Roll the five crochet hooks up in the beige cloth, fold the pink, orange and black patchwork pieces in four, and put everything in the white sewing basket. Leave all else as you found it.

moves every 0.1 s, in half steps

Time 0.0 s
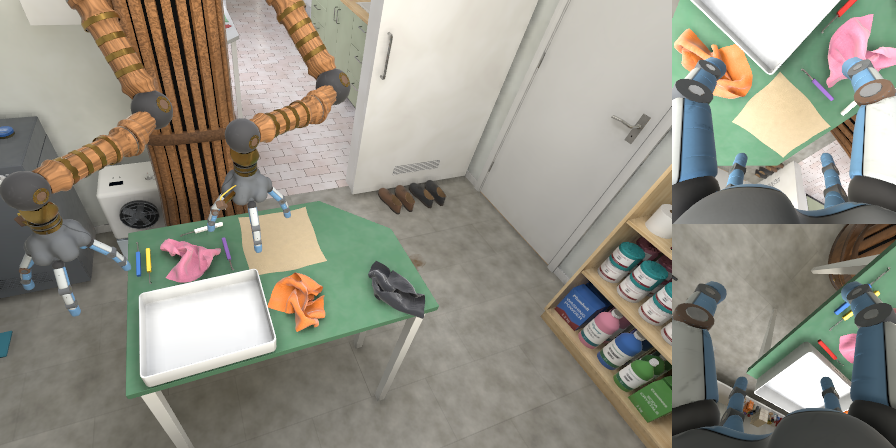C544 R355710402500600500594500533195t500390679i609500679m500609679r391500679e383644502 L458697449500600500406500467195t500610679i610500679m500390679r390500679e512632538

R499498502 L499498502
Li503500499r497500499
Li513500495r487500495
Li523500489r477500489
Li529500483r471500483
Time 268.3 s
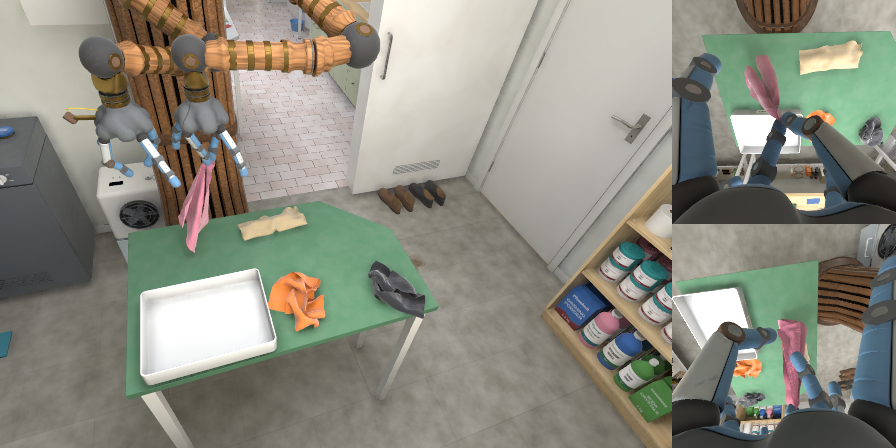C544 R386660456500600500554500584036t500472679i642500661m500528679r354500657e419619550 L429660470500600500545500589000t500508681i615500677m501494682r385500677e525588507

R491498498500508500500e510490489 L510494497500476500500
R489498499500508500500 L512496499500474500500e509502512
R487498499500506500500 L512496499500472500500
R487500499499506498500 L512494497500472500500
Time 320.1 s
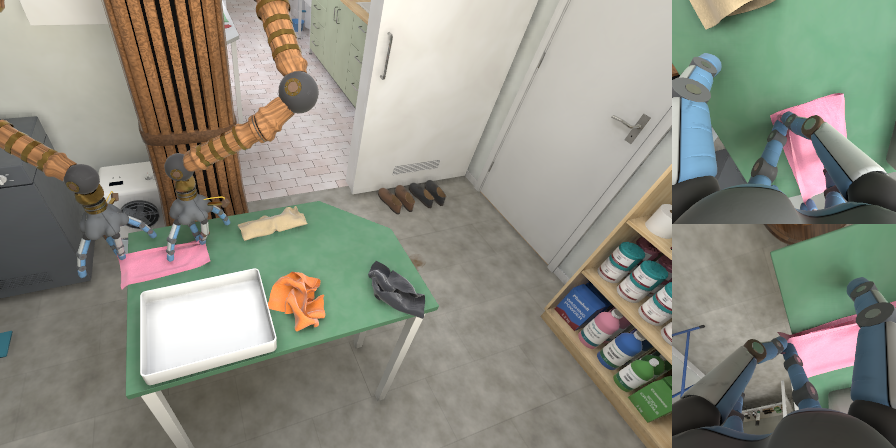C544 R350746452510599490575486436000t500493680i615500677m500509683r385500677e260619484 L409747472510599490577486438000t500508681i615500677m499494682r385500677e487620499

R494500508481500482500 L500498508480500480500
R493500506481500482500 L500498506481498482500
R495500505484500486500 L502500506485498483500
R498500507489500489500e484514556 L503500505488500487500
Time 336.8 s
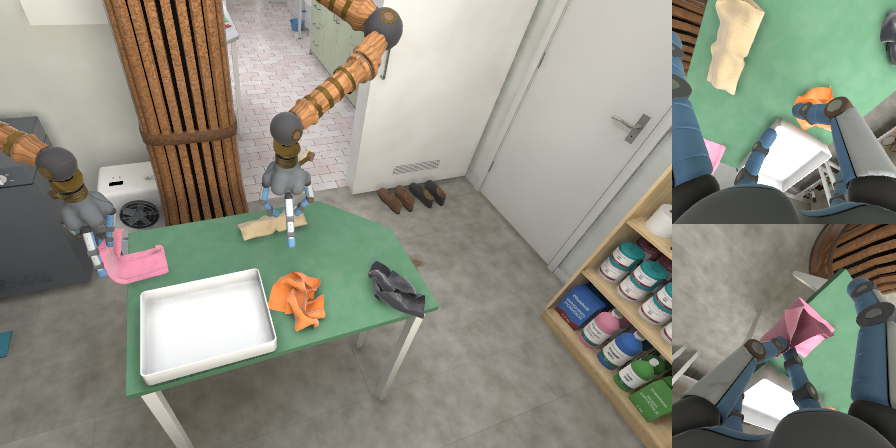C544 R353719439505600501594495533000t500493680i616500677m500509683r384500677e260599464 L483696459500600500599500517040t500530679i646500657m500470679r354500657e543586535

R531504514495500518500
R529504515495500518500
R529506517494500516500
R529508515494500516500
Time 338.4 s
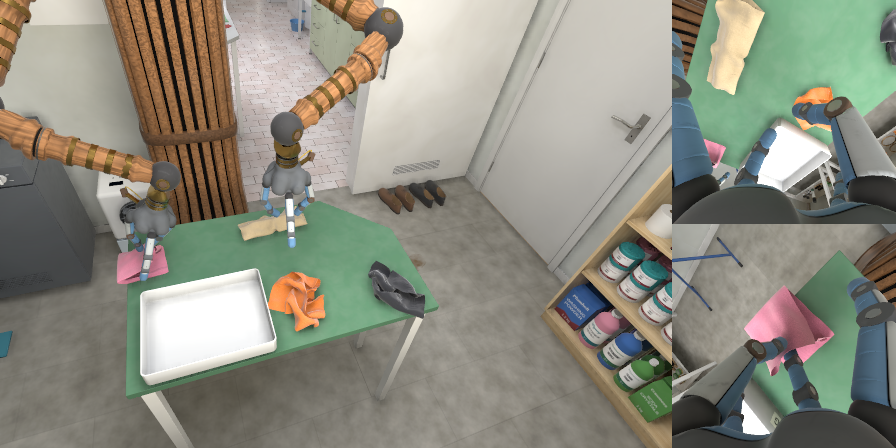C544 R374734448460591487586542530000t500494680i616500677m500510684r384500677e309620450 L484696460500600500599500517040t500530679i646500657m500470679r354500657e543586535

R515526510493500514500
R515526508493500514500
R515524508495498512500
R514520507495498512500
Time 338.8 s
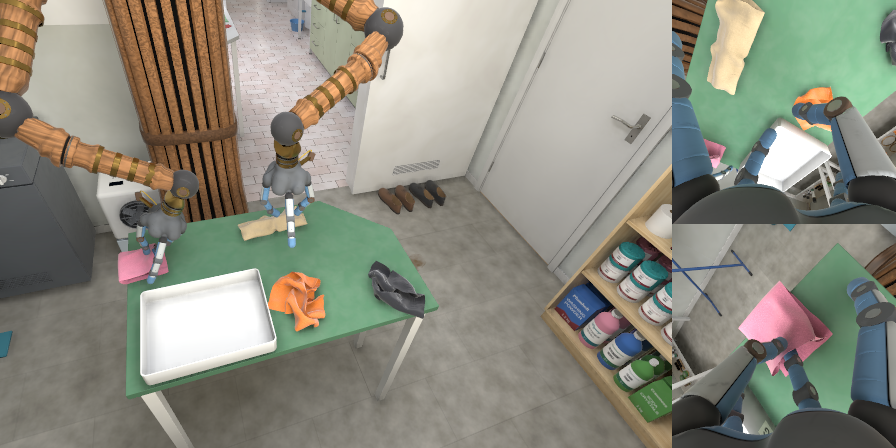C544 R377739450451585483581552529000t500494680i616500677m500510684r384500677e321625452 L484696460500600500599500517040t500530679i646500657m500470679r354500657e543586535

R510516506496500509500
R505510505497500505500t500518489
R501504504499500502500
hold
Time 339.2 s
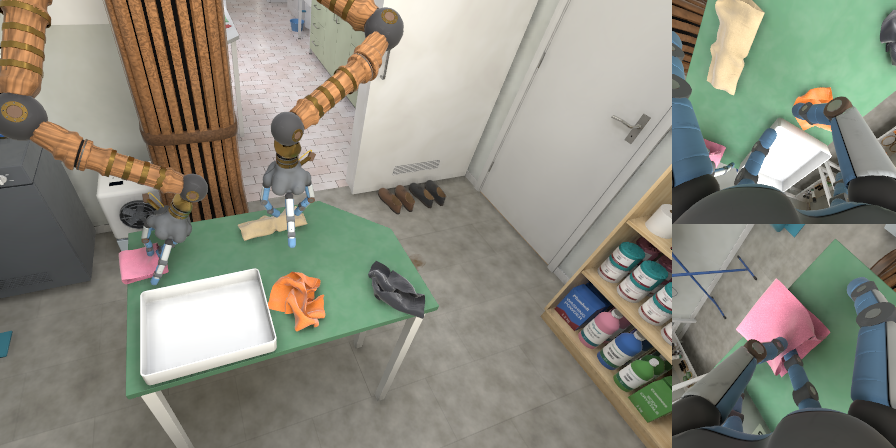C544 R379741450447583482578556527000t500494680i616500677m500510684r384500677e328627454 L484696460500600500599500517040t500530679i646500657m500470679r354500657e544586535

hold
hold
hold
R496500499
hold
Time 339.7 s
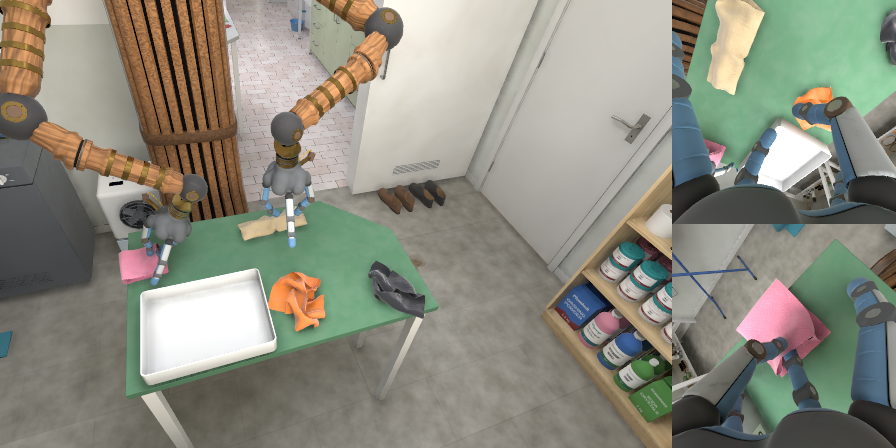C544 R379741450447583482578556527000t500494680i616500677m500510684r384500677e327627454 L484696460500600500599500517040t500530679i646500657m500470679r354500657e544586535

hold
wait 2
R499500502
R501502502
R503504503498500501500
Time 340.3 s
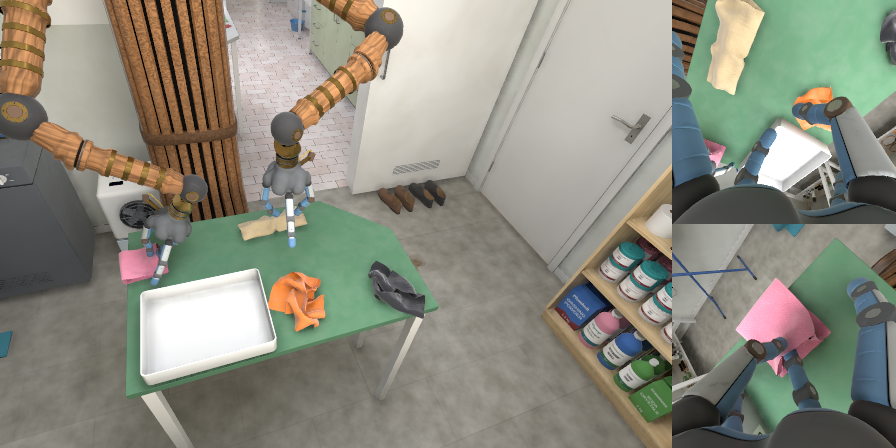C544 R379742450447583481578556527000t500494680i616500677m500510684r384500677e328627454 L484696460500600500599500517040t500530679i646500657m500470679r354500657e544586535

R505506505499500502500
R506508507
R508508506499500502500
R506508507
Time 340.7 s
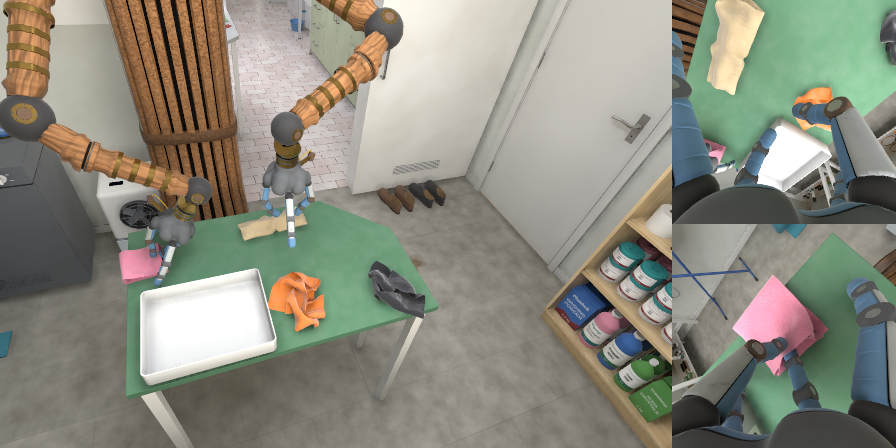C544 R380743451446582481577557527000t500494680i616500677m500510684r384500677e331629455 L484696460500600500599500517040t500530679i646500657m500470679r354500657e544586535

R506508507499500502500
R503506503
R501502502
hold
R499500502
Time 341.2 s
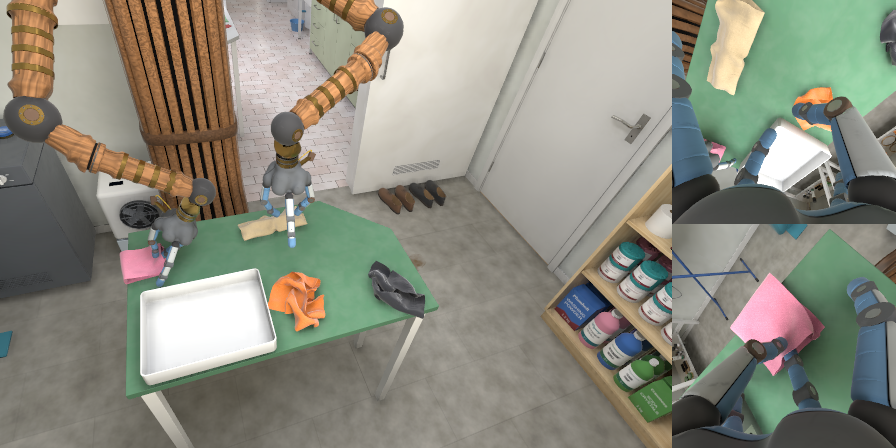C544 R382745451445581481577558526000t500494680i616500677m500510684r384500677e334630456 L484696460500600500599500517040t500530679i646500657m500470679r354500657e544586535

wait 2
R498498501
Rm500467481
Rt500510493i508500496m500477487r493500497
R496498501t500496497i520500489m500500496r483500491
Rt500485500i522500487m500510496r477500487
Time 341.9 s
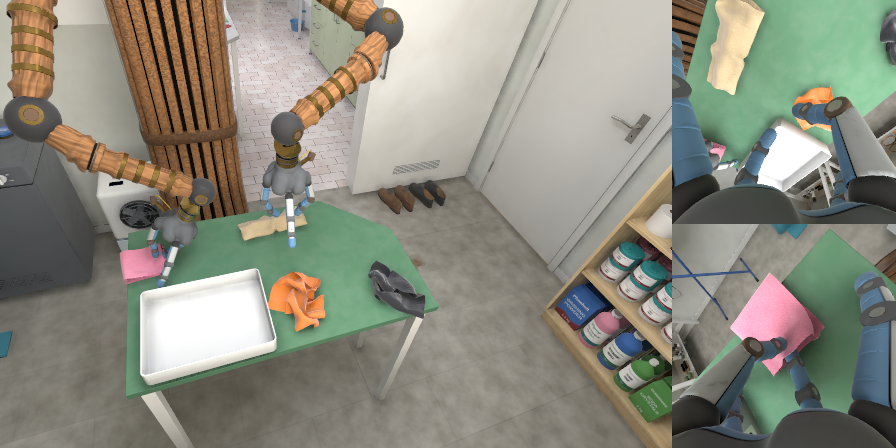C544 R381745451445581480577558526000t500492678i628500671m500511683r373500672e334630456 L484696460500600500599500517040t500530679i646500657m500470679r354500657e544586535

Rt500484500i520500486m500516497r484500489
Rt500486501i514500489m500514496r485500489
Rt500495500m500507499
Rt500499500r493500494
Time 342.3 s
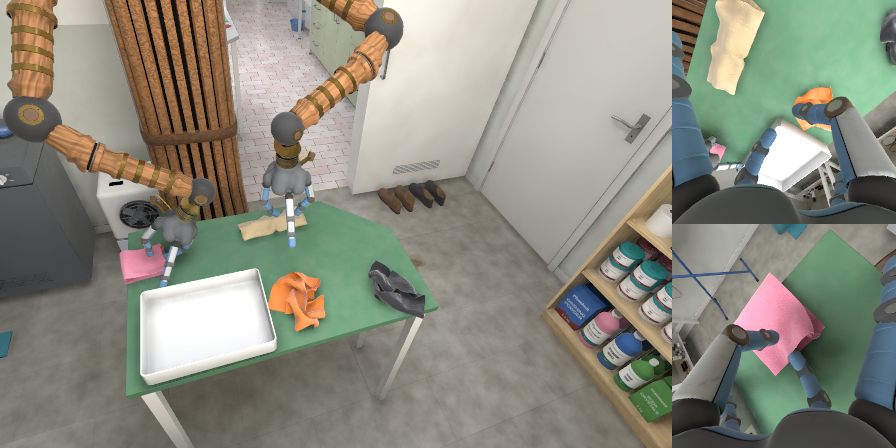C544 R381745451445581480577558526026t500477679i644500659m500523678r356500659e334630456 L484696460500600500599500517040t500530679i646500657m500470679r354500657e544586535

Rt500501500m500499501
R496498501r498500498
R496496501t500501500r496500496
R496496499
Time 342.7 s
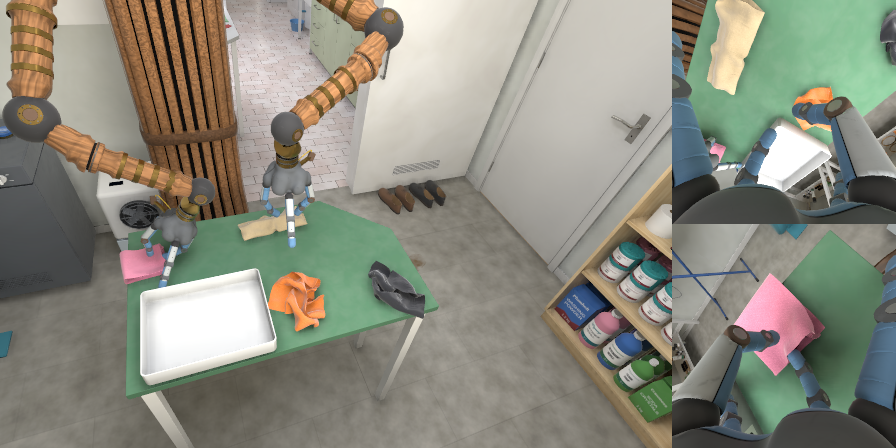C544 R381744451445581480577558527025t500478679i645500658m500522679r357500660e333630456 L484696460500600500599500517040t500530679i646500657m500470679r354500657e544586535

R494496500
R494496500
R496496501r497500497
R499496502
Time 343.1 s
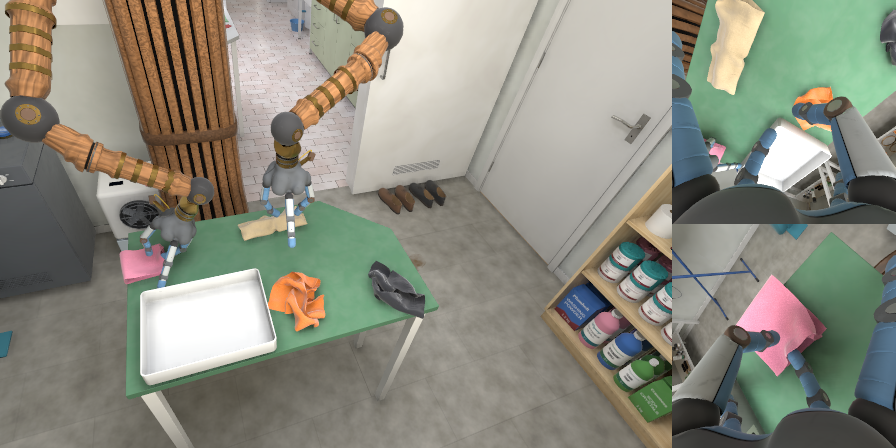C544 R381744451445581480577558527024t500478679i645500658m500522679r357500660e333629456 L484696460500600500599500517040t500530679i646500657m500470679r354500657e544586535

R503494503
R512494505e518496497
R517496508r497500497
R521496509
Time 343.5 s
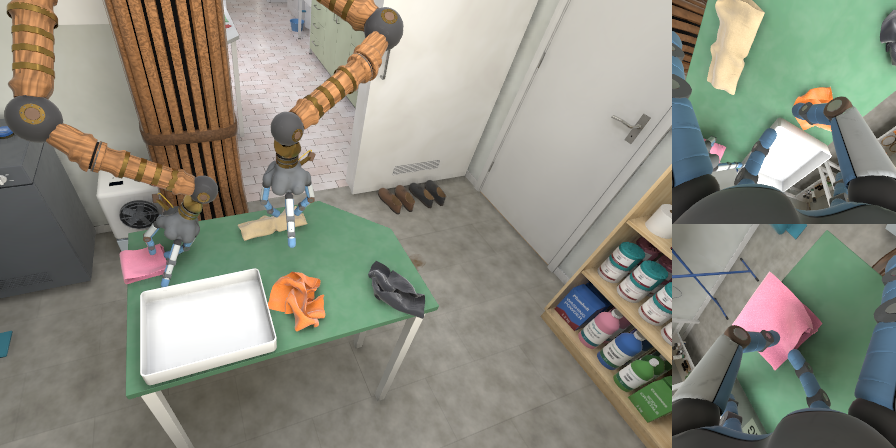C544 R384743452445581481577559527024t500478679i645500658m500522679r358500661e335629456 L484696460500600500599500517040t500530679i646500657m500470679r354500657e544586535

R523496510
R522494511499500498500r497500497
R521490509501500496500
R518482505502502491500r497500497
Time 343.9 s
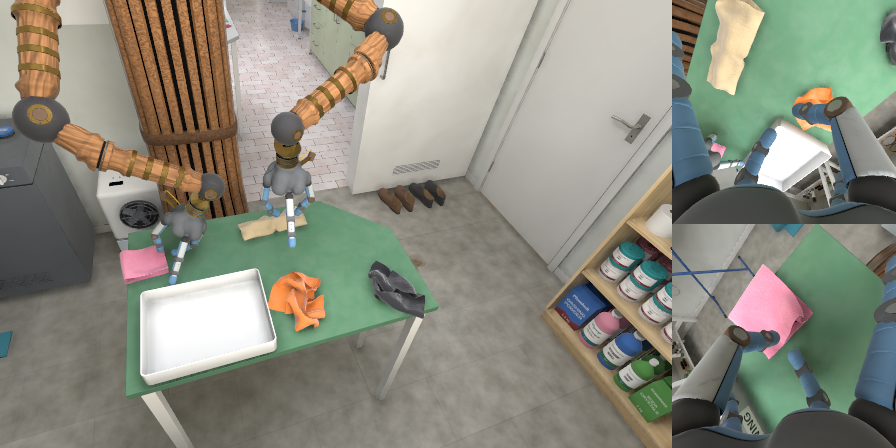C544 R389741454446582481578557527024t500478679i645500658m500522679r360500663e338629456 L484696460500600500599500517040t500530679i646500657m500470679r354500657e543586535

R516474504503504487500r497500497
R511466501502506483500r497500497
R511462501503506481500r497500497
R509464502503506481500r497500497
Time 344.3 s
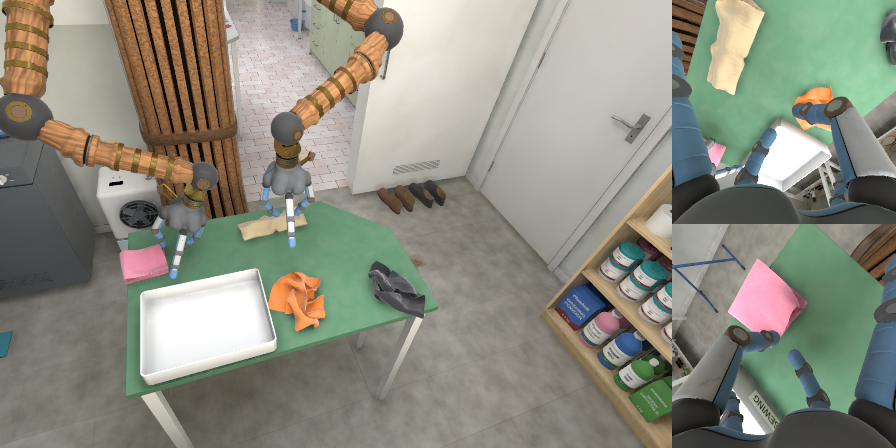C544 R393735454455588484585547524024t500478679i645500658m500522679r362500664e331627454 L484696460500600500599500517040t500530679i646500657m500470679r354500657e543586535

R509468502503506481500
R507476502502504485500r495500496
R504484501502502491500e488490493
R501492502
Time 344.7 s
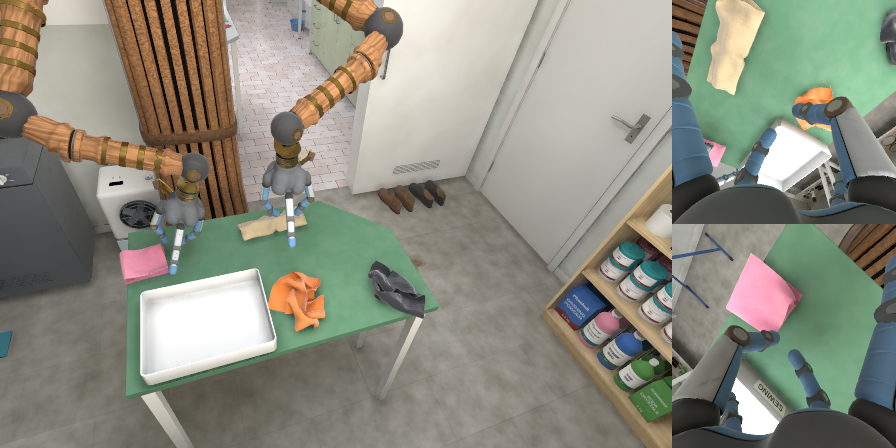C544 R395730454465593487590537522024t500478679i645500658m500522679r359500662e324625453 L483696460500600500599500517040t500530679i646500657m500470679r354500657e543586535

Rr495500496
Rr495500496
hold
hold
hold
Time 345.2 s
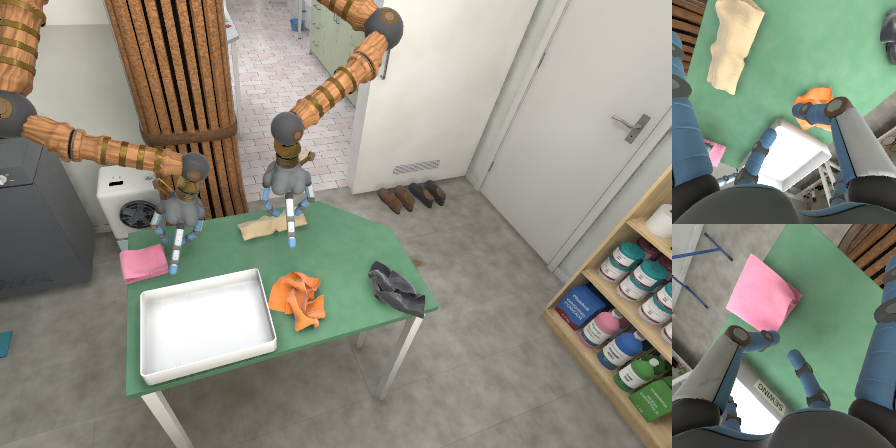C544 R395730455465593487590537523024t500478679i645500658m500522679r356500659e323625452 L484696460500600500599500517040t500530679i646500657m500470679r354500657e543586535

R492500502501500498500r498500498
R483502505502500493500
R469504506503500489500
R458504507506500484500r497500497
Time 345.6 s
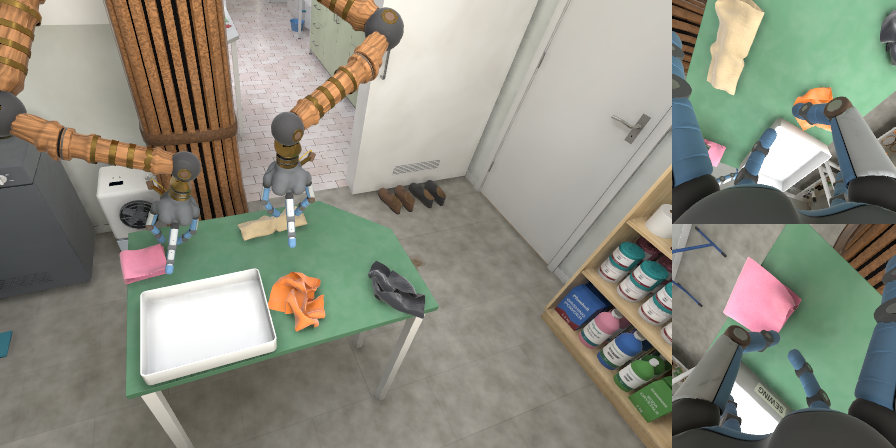C544 R391731456471595489592531523024t500478679i645500658m500522679r356500660e317625453 L484696460500600500599500517040t500530679i646500657m500470679r354500657e543586535

R453504509507500481500
R449506510507500479500
R449508512507500479500
R453508511507500481500
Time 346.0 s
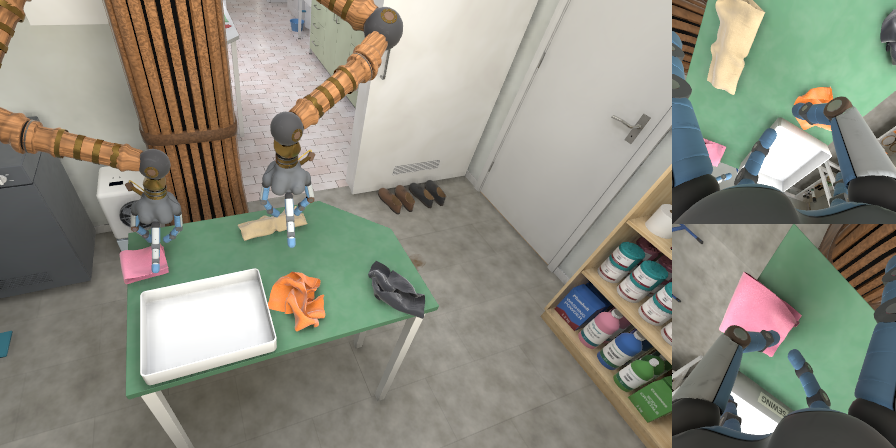C544 R381732458485599494596516525024t500478679i645500658m500522679r356500660e298622456 L483696460500600500599500517040t500530679i646500657m500470679r354500657e543586535

R459512509506502484500
R467516509507502486500
R473518509505500486500
R477520508503500489500
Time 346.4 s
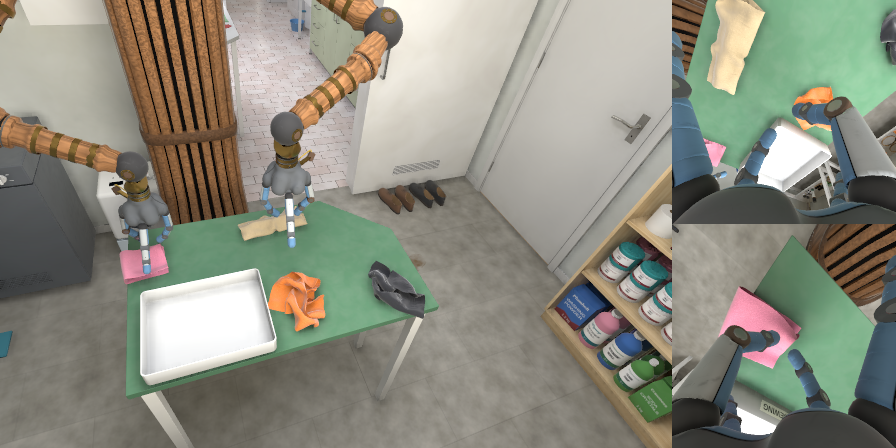C544 R375736459495600498597505525024t500478679i645500658m500522679r356500660e285620461 L483696460500600500599500517040t500530679i646500657m500470679r354500657e543586535

R483520507504500491500
R486520504502500493500
R490518503501500496500
R497518503
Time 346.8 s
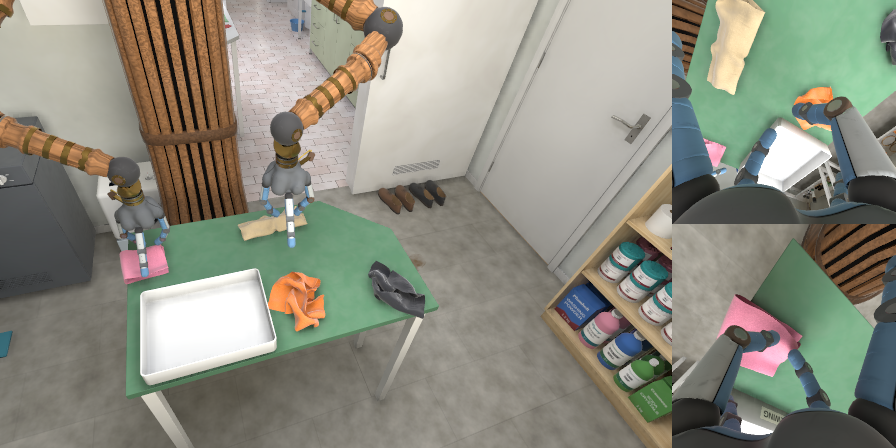C544 R372741460500600500597500525024t500478679i645500658m500522679r356500660e281620464 L483696460500600500599500517040t500530679i646500657m500470679r354500657e543586535

R499516502
R500516500
R500516500
R499514502
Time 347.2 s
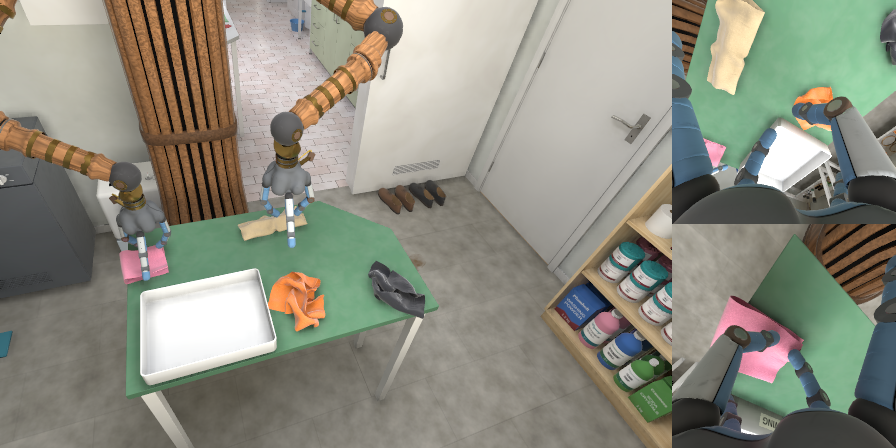C544 R373745460500600500597500525024t500478679i645500658m500522679r356500660e282622465 L483696460500600500599500517040t500530679i646500657m500470679r354500657e543586535

R499512502
R501508502
R501504502
hold
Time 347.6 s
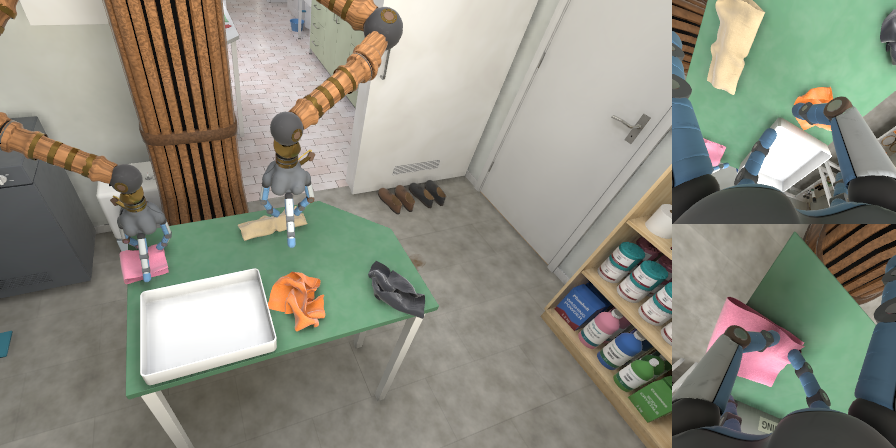C544 R373746460500600500597500525024t500478679i645500658m500522679r356500660e283623465 L483696460500600500599500517040t500530679i646500657m500470679r354500657e543586535

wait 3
R498496501
R498490501
R499484502
R499478502
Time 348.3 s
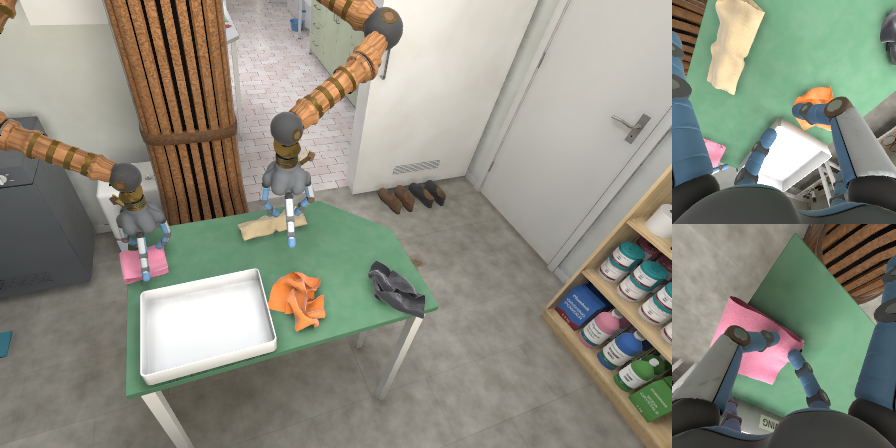C544 R372744460500600499597500525024t500478679i645500658m500522679r356500660e282622465 L483696460500600500599500517040t500530679i646500657m500470679r354500657e543586535

R501474502
R502470501500502500500
R506464500500506500500
R512460499500512500500
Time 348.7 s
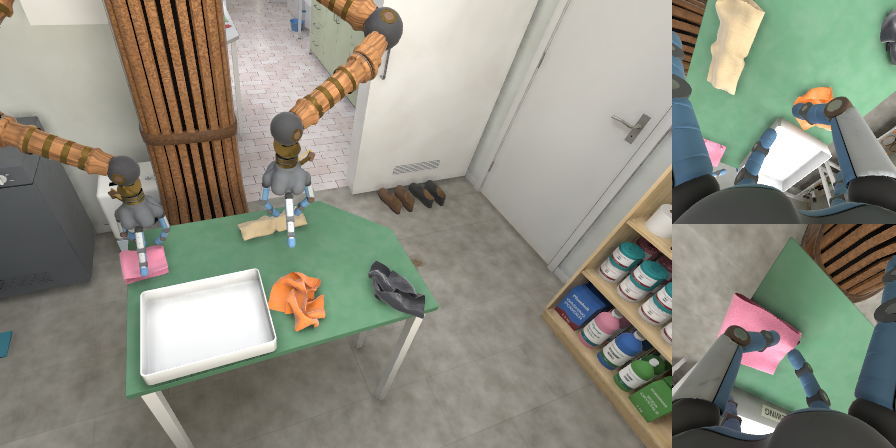C544 R373738460500600499597500523024t500478679i645500658m500522679r356500660e280620464 L483696460500600500599500517040t500530679i646500657m500470679r354500657e543586535

R524454498500518500500
R531450498500522500500
R531450498500522500500
R526454497500520500500
